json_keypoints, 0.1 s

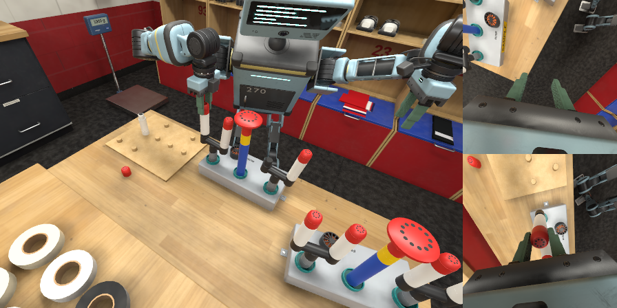R 472 -219 295, 0 -1 -100, -93 38 0, 32. L 531 360 392, 0 0 -100, -99 12 0, 49. Base. Camera 1097 -60 705, -72 -6 -70, -15 99 7
{"right": {"points": [472.4, -218.0, 414.5, 496.2, -228.6, 294.5, 448.2, -208.9, 294.5]}, "left": {"points": [530.4, 360.4, 511.8, 496.3, 364.1, 391.7, 565.2, 355.9, 391.9]}, "base": [0.0, 0.0, 0.000]}

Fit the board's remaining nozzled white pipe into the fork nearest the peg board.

{"right": {"points": [469.9, -223.5, 407.2, 478.8, -228.1, 287.2, 460.3, -220.5, 287.2]}, "left": {"points": [530.3, 360.3, 511.9, 496.1, 364.0, 391.8, 565.0, 355.8, 392.0]}, "base": [0.0, 0.1, 0.000]}
